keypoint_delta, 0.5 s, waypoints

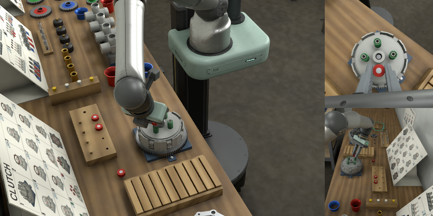R -65 909 925, 20 87 46, 91 0 -41, 21. Base. Camera 1024, -3 68 73, 100 5 0

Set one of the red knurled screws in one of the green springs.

R501506501518500490480500507 B500500500
